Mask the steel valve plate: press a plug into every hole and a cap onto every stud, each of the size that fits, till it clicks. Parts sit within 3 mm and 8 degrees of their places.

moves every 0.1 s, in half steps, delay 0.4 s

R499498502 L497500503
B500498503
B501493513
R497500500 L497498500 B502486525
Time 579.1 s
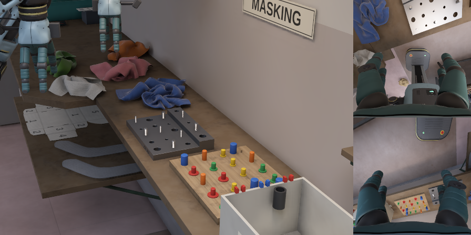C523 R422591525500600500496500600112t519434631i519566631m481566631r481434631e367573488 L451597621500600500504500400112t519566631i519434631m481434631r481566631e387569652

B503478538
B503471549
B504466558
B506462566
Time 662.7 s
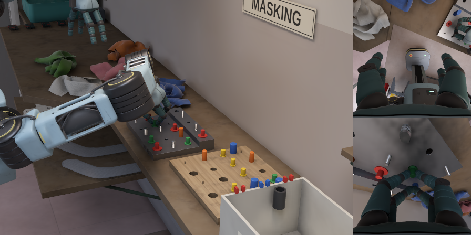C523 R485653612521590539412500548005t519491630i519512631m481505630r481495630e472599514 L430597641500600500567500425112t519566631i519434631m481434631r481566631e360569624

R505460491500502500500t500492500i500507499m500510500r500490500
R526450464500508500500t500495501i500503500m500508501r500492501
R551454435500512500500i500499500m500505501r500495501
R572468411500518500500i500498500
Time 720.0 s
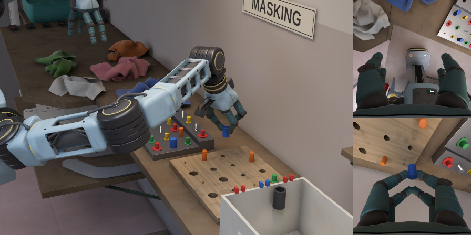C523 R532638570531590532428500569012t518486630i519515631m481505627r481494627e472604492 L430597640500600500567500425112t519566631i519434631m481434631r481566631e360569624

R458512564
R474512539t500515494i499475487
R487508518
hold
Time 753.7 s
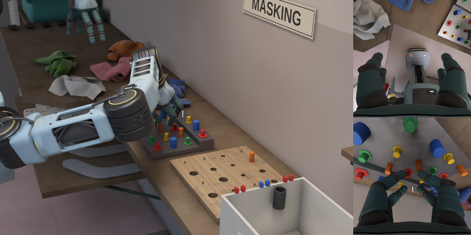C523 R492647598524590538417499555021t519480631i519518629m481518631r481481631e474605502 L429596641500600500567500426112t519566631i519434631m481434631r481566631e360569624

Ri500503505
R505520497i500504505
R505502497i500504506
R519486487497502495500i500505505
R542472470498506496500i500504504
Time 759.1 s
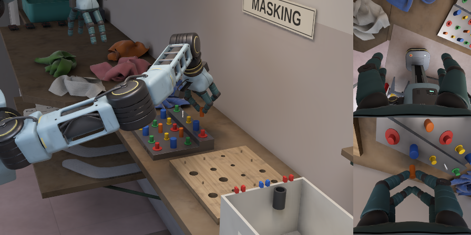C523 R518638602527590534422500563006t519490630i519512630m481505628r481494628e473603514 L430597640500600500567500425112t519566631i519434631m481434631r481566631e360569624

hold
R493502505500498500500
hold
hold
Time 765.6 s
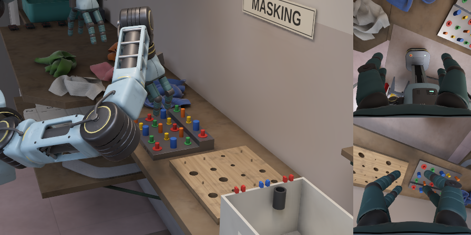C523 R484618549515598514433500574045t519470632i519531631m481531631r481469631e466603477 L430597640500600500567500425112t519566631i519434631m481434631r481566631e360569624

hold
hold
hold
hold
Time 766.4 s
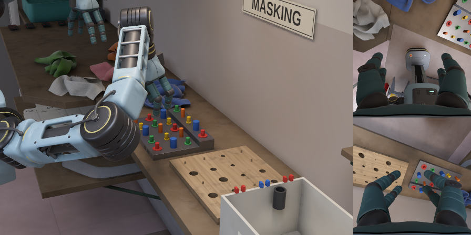C523 R484618549515598513433500574045t519470632i519531631m481531631r481469631e466603477 L430597640500600500567500425112t519566631i519434631m481434631r481566631e360569624

done
